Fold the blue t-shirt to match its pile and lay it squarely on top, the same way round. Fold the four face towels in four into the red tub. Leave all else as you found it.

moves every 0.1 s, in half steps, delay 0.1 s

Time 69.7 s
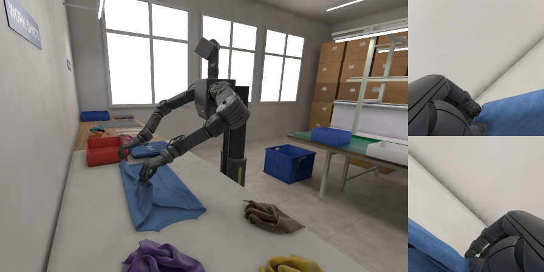C513 R378610545470594483418465454000t510541601i517548605m501549606r490542602l477543592e429539626 L444596443469593483582536545000t514463602i518450605m504453605r489457602l476455592e528519426

R523522514495500509500 L554550530496506507500
R521524512495500509500 L553554529497506509500
R521524512495500509500 L551554527496506507500
R520522511495500509500 L547552526496504507500
R520522511496500507500e513518504 L544550526496504507500
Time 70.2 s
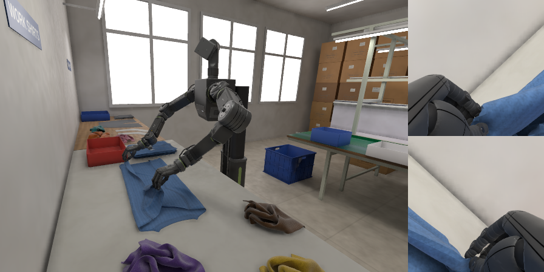C513 R382615547464591480421459455000t510541601i517548605m501549606r490542602l477543592e433544628 L454606448463591481582542540000t514463602i518450605m504453605r489457602l476455592e529525428

R519520510496500507500 L542548523497504506500
R517520508497500506500 L539546520497504506500
R514518508497500506500 L536542518497504506500
R513516507497500506500 L531536516e486526509
R510510507 L521524512
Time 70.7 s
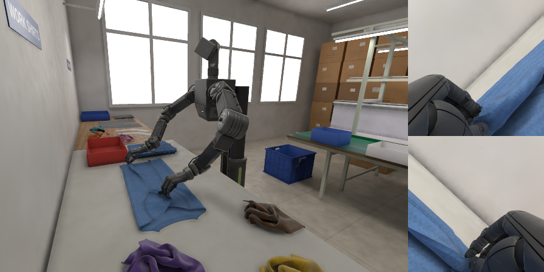C513 R385619548460589478423454456000t510541601i517548605m501549606r490542602l477543592e435548629 L462616452458589480581546537000t514463602i518450605m504453605r489457602l476455592e527531430

L511512508
L504504504
hold
hold
hold
hold
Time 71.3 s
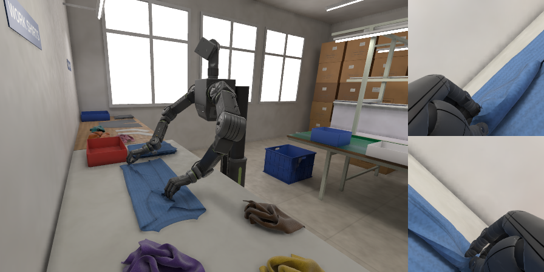C513 R386620549459588477423453457000t510541601i517548605m501549606r490542602l477543592e436548629 L464618453458589480580547537000t514463602i518450605m504453605r489457602l476455592e526532430

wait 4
R503498503504500493500t507523485i499481491m503488494r500501500 L502498504504502493500t500491497i499509497m500503499l500499500
R504498504510500484500t505510496i499489496m503493497r500504500l499504500 L504498507507502484500t499499500i500505499m499500500r500496500l500496500
R507496504512500479500t503489503i500502499m502502499r500507500l500507500 L506498511509500479500t499509502i500498500m499495501r500493500l500493500
R511496505514500474500t503488504i500501500m502500499r500507500l500507500 L507498515512500476500t499509502i500499500m500497501r500492500
R516496510514500474500t504480504i500507500m502506499r500508500l501507500 L509498520512500476500t499515501i500492499m500491500r500490500l500493500
R523496514514500474500t502489502i500503500m501502500r500504500l500504500 L515498525512500473500t499506501i500498500m500498500r500497500l501496500
